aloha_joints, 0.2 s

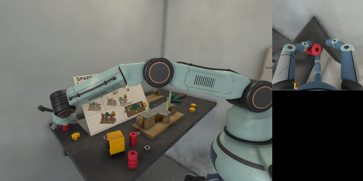R joints -32 62 44 -63 56 154, 719 270 50, 66 -39 -65, -15 -91 39, 41, tips 0 -27 146, 30 17 147, -20 12 146. Torso joints 188. Base. Camera 123 639 391, 44 -85 -29, -89 -46 1
[-0.560, 1.078, 0.760, -1.096, 0.973, 2.684, 0.29, 0.000, -0.027, 0.146, 0.030, 0.017, 0.147, -0.020, 0.012, 0.146, 0.188, 0.000, 0.000, 0.000]

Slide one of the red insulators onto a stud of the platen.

[-0.563, 1.051, 0.764, -1.083, 0.985, 2.661, 0.18, 0.000, -0.024, 0.145, 0.030, 0.017, 0.147, -0.017, 0.009, 0.145, 0.188, 0.000, 0.000, 0.000]
